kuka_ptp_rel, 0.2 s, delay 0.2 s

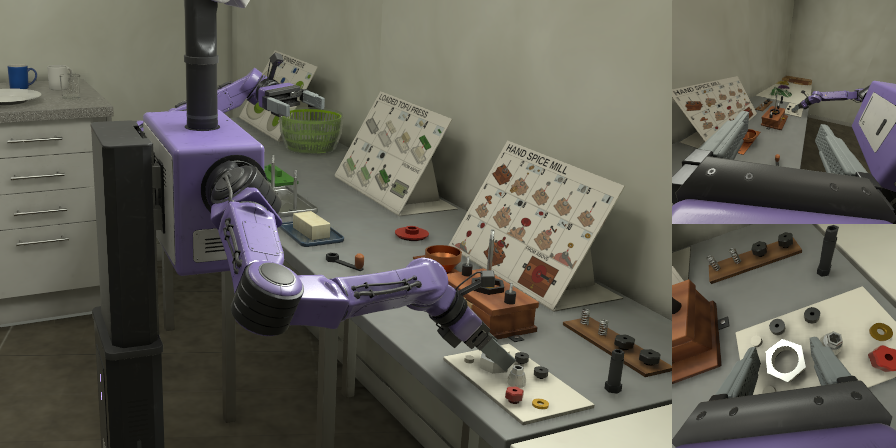R joints 127 109 36 125 24 51 33, 488 -441 39, 73 -10 -68, -13 -99 1, 70. L joints 129 116 72 120 5 -84 137, 371 323 344, 31 -95 -7, -95 -30 -7, 94. Torso joints 748. Base. Camera -345 -1723 784, 35 88 -32, 93 -36 3

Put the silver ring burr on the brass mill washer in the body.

R: PTP_REL {A1 0.02, A2 -0.03, A3 -0.10, A4 -0.05, A5 -0.06, A6 -0.06, A7 0.10}
R: GRIP(39.2)
